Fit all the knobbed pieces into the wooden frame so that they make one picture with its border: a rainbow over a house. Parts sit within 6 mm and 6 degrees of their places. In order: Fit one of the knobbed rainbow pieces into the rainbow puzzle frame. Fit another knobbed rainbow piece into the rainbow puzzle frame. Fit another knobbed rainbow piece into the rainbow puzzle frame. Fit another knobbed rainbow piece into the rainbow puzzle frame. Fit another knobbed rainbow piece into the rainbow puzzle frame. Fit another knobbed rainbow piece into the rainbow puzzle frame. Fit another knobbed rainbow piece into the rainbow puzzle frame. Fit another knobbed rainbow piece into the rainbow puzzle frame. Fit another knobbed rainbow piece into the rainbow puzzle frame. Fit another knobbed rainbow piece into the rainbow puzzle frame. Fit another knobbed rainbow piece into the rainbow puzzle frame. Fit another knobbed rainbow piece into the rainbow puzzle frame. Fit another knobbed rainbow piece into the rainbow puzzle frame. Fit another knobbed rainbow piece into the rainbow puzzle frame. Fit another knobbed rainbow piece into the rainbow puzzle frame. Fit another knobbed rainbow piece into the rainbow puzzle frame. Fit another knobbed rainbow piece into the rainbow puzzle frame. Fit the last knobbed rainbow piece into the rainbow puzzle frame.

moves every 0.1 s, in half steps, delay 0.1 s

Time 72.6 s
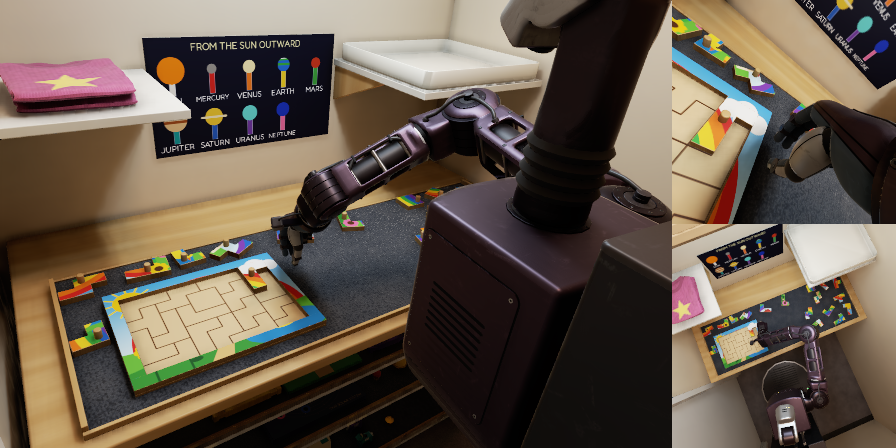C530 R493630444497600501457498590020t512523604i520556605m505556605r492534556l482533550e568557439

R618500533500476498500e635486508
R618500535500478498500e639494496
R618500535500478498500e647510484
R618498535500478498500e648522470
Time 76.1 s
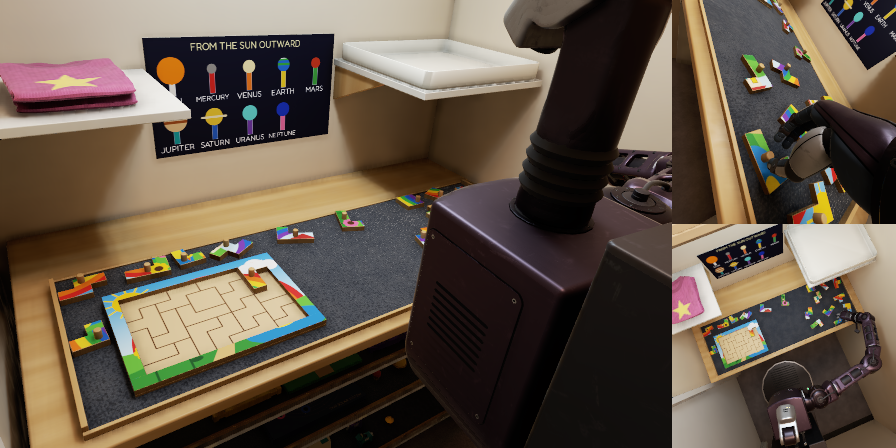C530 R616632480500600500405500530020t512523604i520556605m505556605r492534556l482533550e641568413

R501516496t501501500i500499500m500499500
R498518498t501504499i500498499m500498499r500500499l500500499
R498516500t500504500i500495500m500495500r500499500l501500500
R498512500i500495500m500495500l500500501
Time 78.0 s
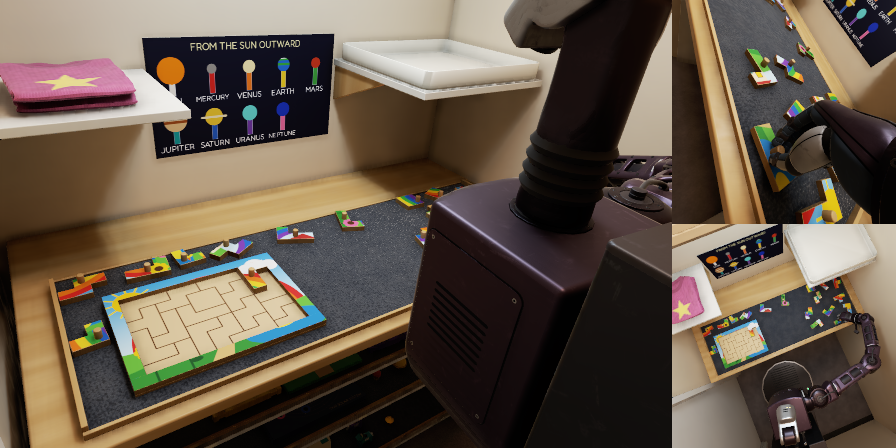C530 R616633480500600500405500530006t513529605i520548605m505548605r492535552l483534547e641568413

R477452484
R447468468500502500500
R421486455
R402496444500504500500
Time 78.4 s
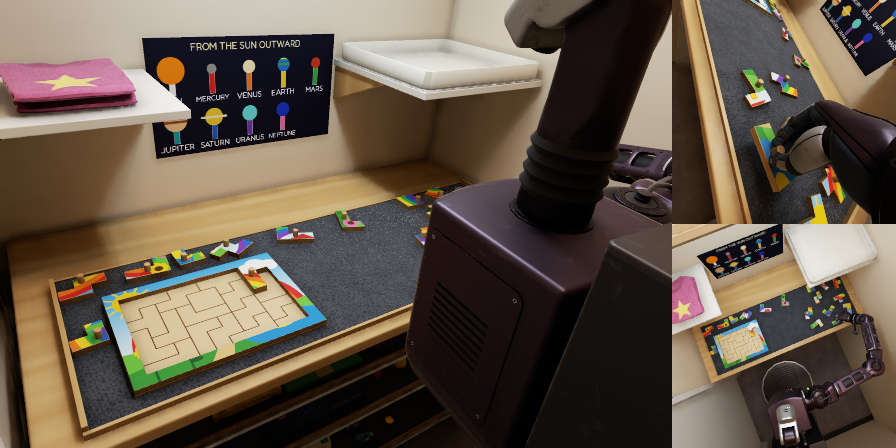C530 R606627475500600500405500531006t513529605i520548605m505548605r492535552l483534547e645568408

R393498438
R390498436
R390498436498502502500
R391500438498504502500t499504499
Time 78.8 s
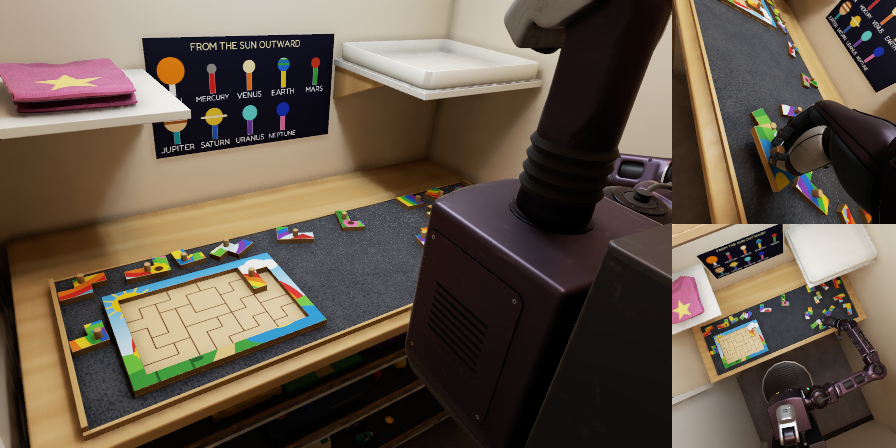C530 R585627463501600500405500532006t513529605i520548605m505548605r492535552l483534547e646568406

R392500436
R390500436500504502500
R390498436
R389498437500504500500
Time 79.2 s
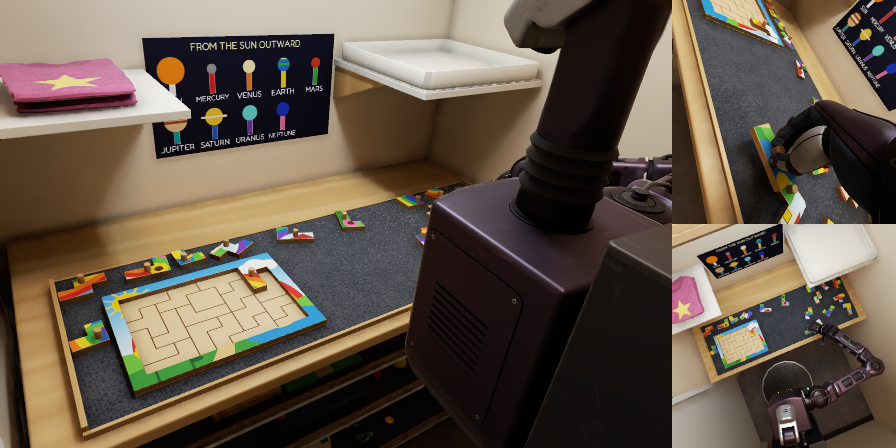C530 R563627450500600500406500534006t512529605i520548605m505548605r492535552l483534547e641568412

R389500437500504500500
R389500437
R391500438500504502500
R392498436
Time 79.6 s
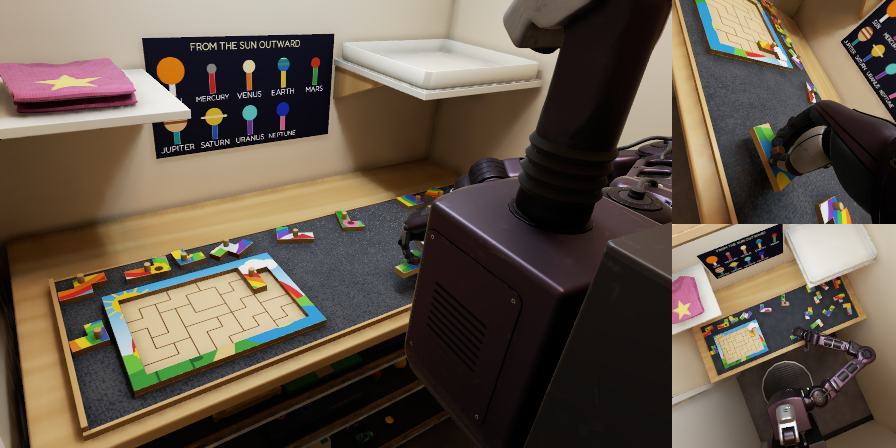C530 R540627438500600500407500536006t512529605i520548605m505548605r492535552l483534547e627569426

R392498436500504502500
R391498438500504500500e371470564
R391500438498504500500e358466554
R391498440500504500500
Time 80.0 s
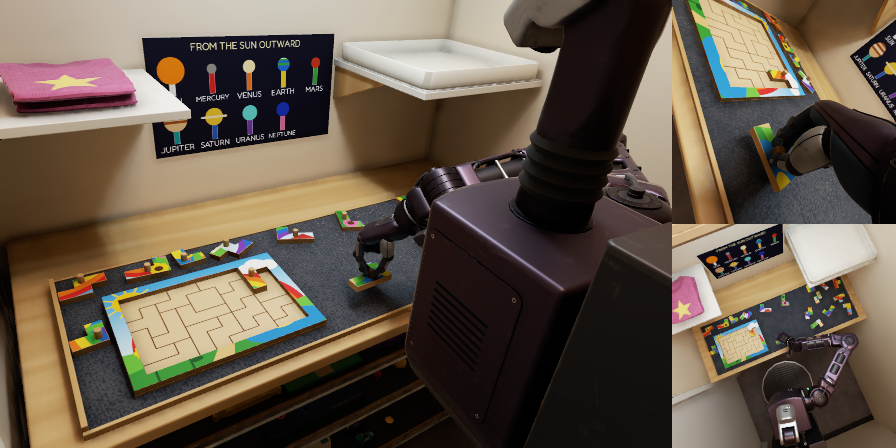C530 R518627426500600500408500538006t512529605i520548605m505548605r492535552l483534547e602566438

R392500434500504502500
R392498436500504502500e360516507
R392500436500504500500e359508495
R392500436500504500500
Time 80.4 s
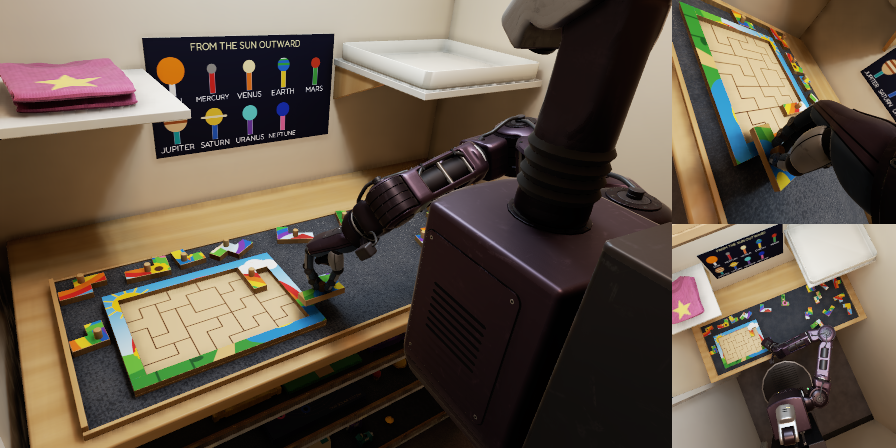C530 R497627413500600500409500541006t512529605i520548605m505548605r492535552l483534547e574569440

R394500436
R409502443500502502500
R427508454e418512469
R456518472
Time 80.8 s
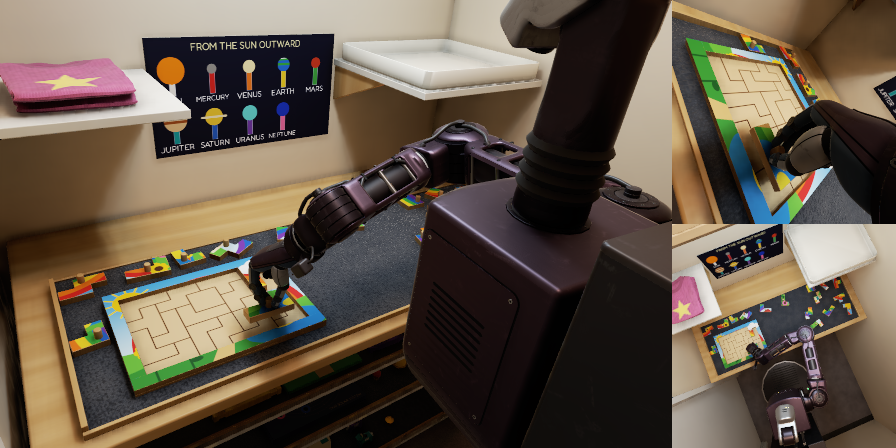C530 R476628402500600500410500543006t512529605i520548605m505548605r492535552l483534547e551572435

R480524486
R496518497500502500500
R500508500
hold
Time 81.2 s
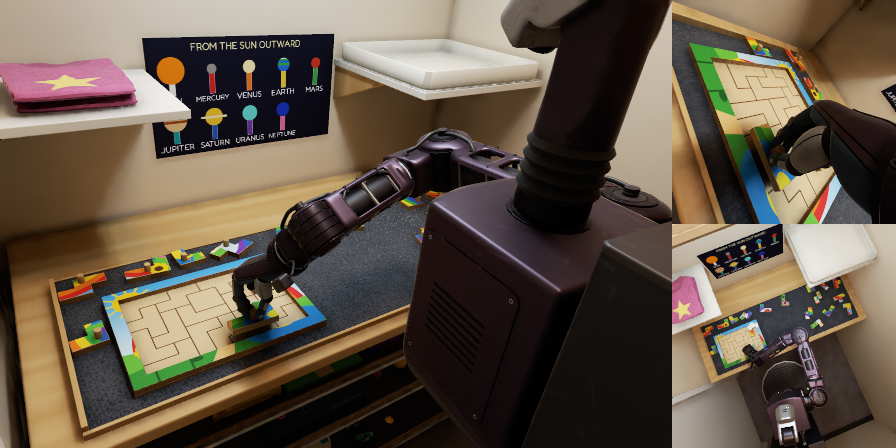C530 R475631401500600500410500543006t512529605i520548605m505548605r492535552l483534547e548574433

hold
hold
R500498498
hold
R500498498
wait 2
R502502498502498500500
R502506498504496501500
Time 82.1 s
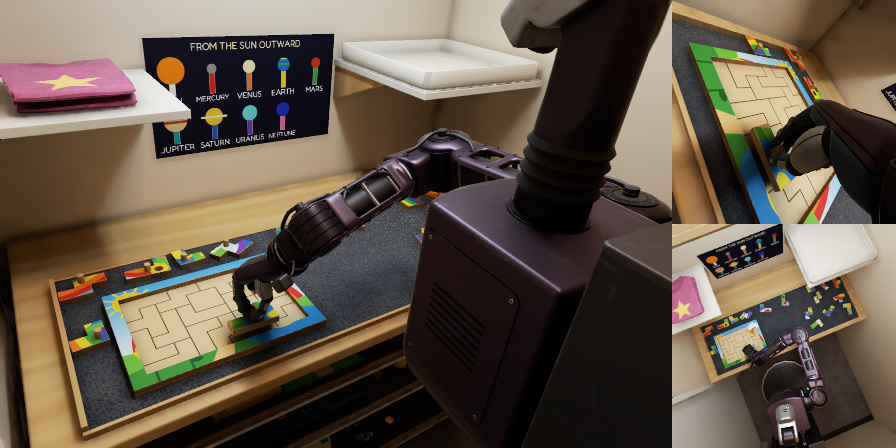C530 R475631401500600500410500543006t512529605i520548605m505548605r492535552l483534547e549574433

R503508496504496501500
R500510498
R500512498502500500500
R500512498
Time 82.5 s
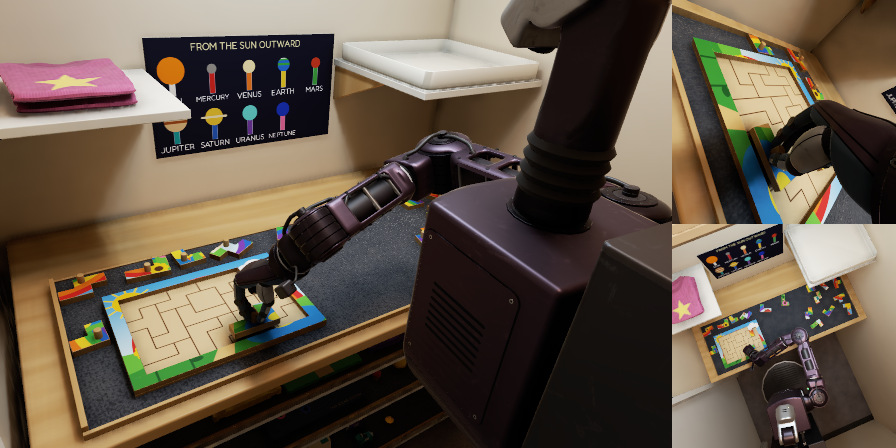C530 R475633401500600502409499541006t512529605i520548605m505548605r492535552l483534547e549576433

R501510496
R501508494
R501510494t501503499
R501508496
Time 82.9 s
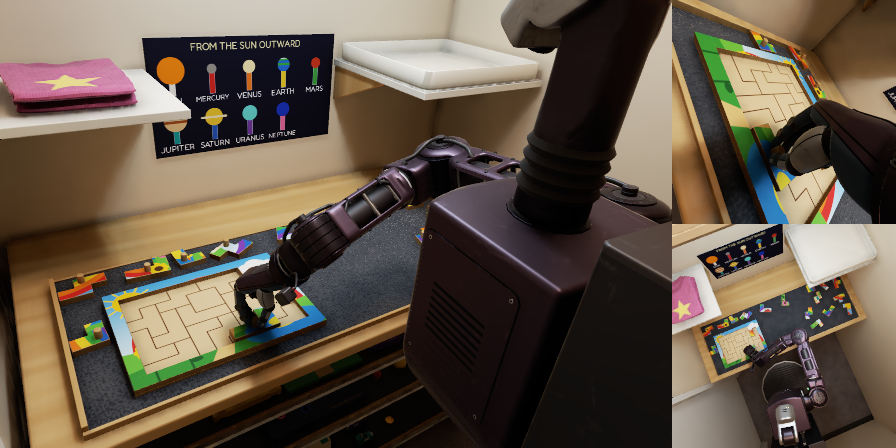C530 R476635400499600502409499542006t512529605i520548605m505548605r492535552l483534547e548577433

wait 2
R500502498t500502500m500499500
Rt500501500i500499500m500499500
Rt500498500i500502500m500502500
Rt500496500i500504500m500504500
Rt500496500i500504500
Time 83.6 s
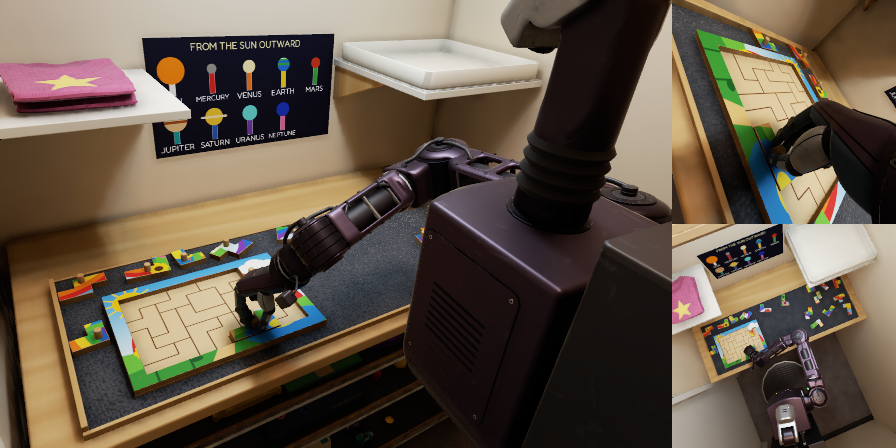C530 R476636400500600502409499542009t512527605i520549605m505550605r492535552l483534547e549578433

Rt500498500m500503500
Ri500502500m500502500r500500501l500500501
Rr500500502
R498492500l500499502
R498474500r500500502l500499502
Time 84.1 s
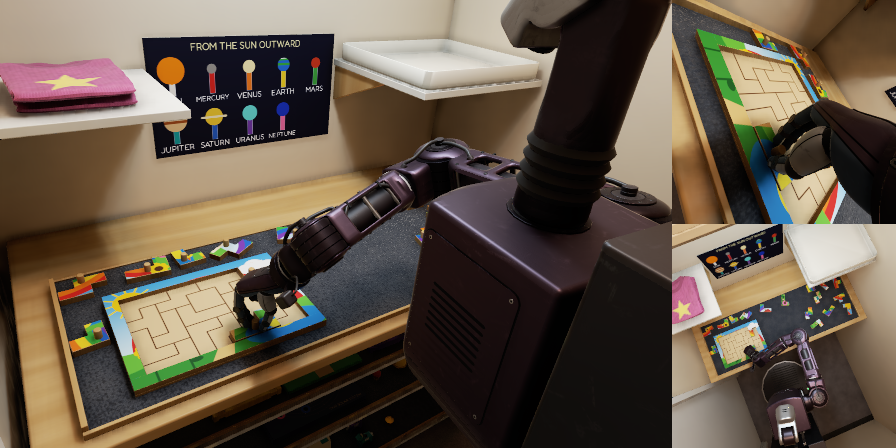C530 R476636400499600502409499542015t512525605i520553605m505553605r492535554l482534548e549578433

R502458502
R504450511e510456510
R511456530t500498500i500503500m500503500r500499501e526462515
R520474560e547472521
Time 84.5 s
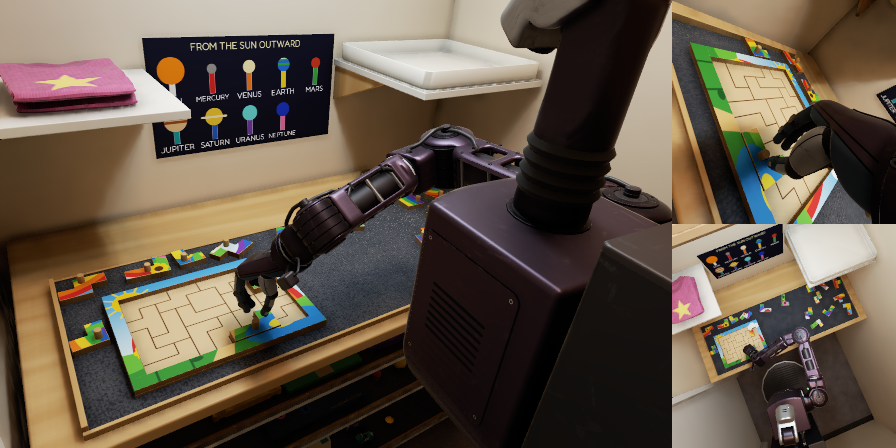C530 R477627403499600502409499542015t513525605i520553605m505553605r492534555l482533550e551571435

R529492588t500498500
R534500606498500500500
R537500612
R536498614500498500500
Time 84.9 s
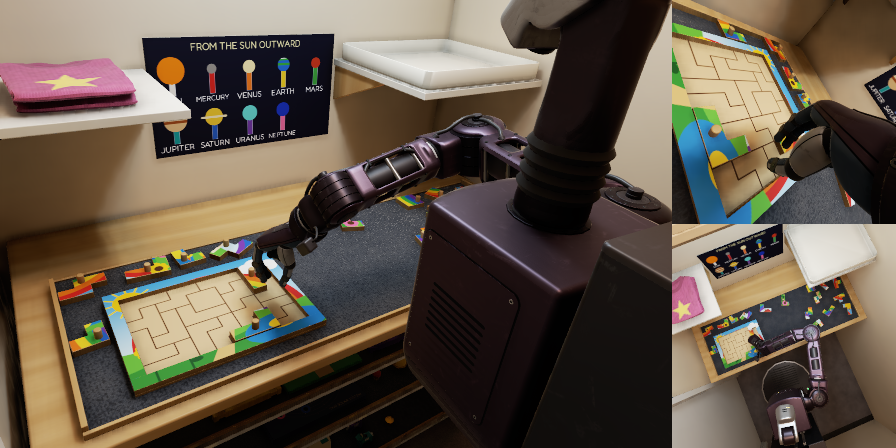C530 R483626423500600501409499542020t512523605i520556606m505556606r492534556l482533550e566568439

R536500614500498500500
R537500612e555486508
R536500614e546486504
R537498612500500500500
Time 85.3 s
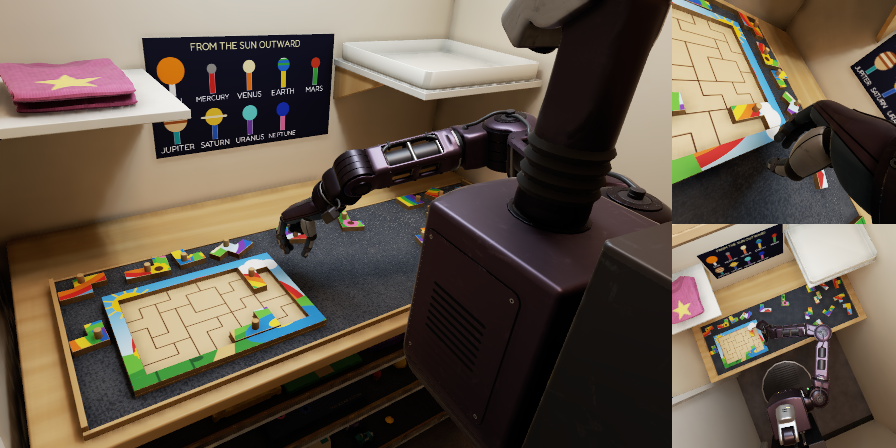C530 R491626447499600501409499541020t512523605i520556606m505556606r492534556l482533550e578566441

R537500612
R536498608
R528498592500498500500
R521498567
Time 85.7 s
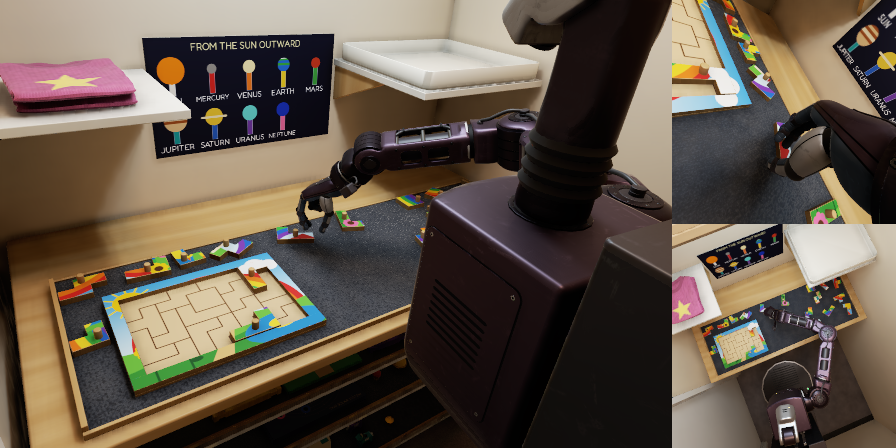C530 R498626469499600500409500540020t512523605i520556606m505556606r492534556l482533550e582567441

R513500539
R505498515
hold
R498498498
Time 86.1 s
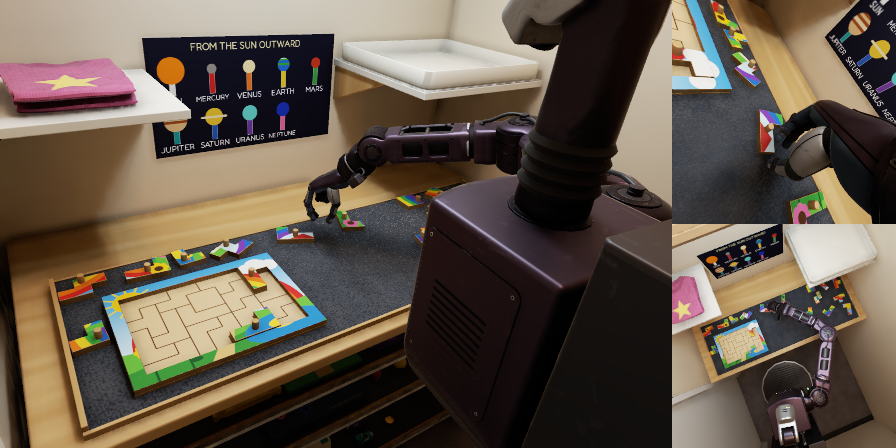C530 R500626474499600500408500540020t512523605i520556606m505556606r492534556l482533550e582568441

hold
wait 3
R499500496
hold
hold
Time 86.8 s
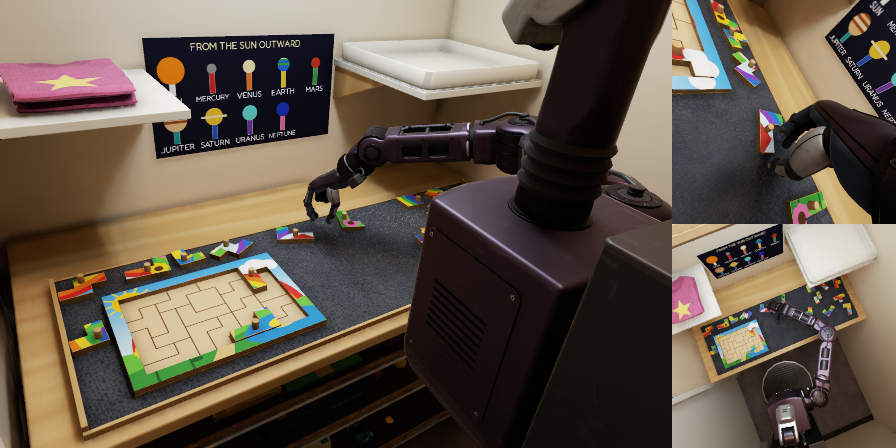C530 R500626474500600500408500540020t512523605i520556606m505556606r492534556l482533550e582568441

R498498498
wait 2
B500498505
B499493516
B497486530
B496480543
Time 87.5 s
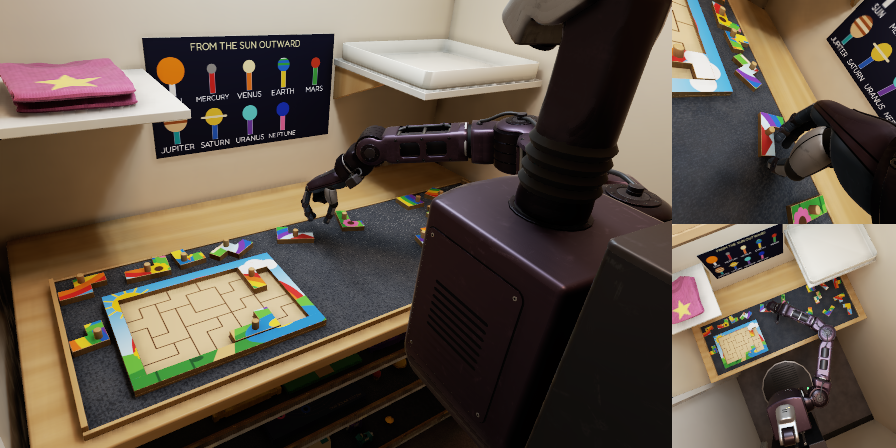C530 R497626473500600500407500537020t512523605i520556606m505556606r492534556l482533550e580568443

B496475555
B496471564
B495468571
B495466576
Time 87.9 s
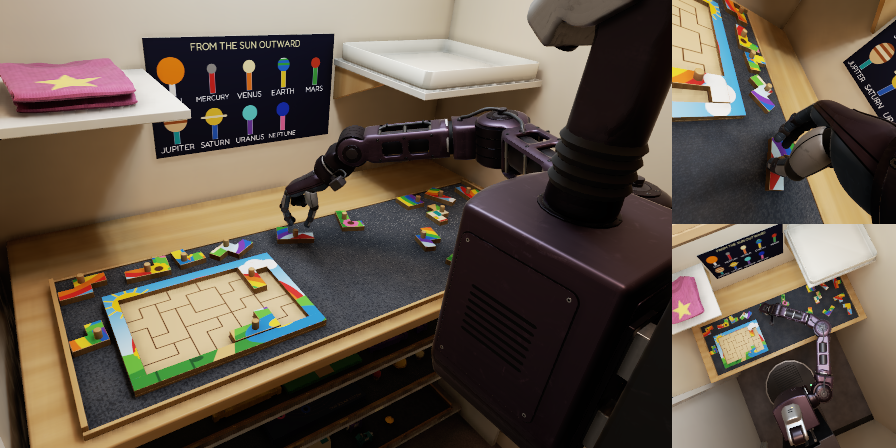C530 R485626466500600500402500521020t512523605i520556606m505556606r492534556l482533550e570568450

B495465578
B495465577
B495466574
B496468570
